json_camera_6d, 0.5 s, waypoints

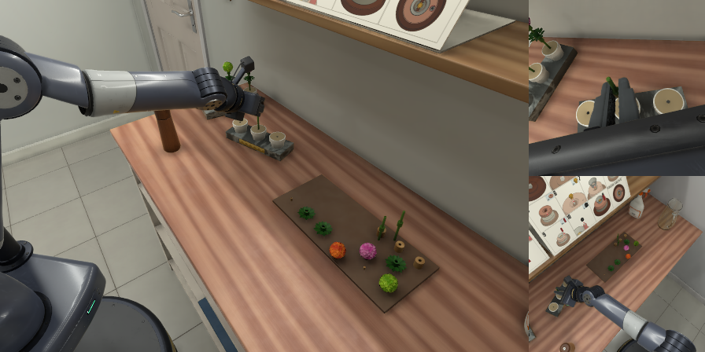R -19 -180 887, 44 -2 90, 85 31 -42, 8. Base. Camera 568, -4 -75 -66
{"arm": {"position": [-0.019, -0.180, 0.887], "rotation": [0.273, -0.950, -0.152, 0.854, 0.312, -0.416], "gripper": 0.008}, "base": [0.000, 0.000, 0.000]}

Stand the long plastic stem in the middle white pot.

{"arm": {"position": [-0.018, -0.163, 0.902], "rotation": [0.276, -0.951, -0.142, 0.854, 0.310, -0.417], "gripper": 0.005}, "base": [0.000, 0.000, 0.000]}
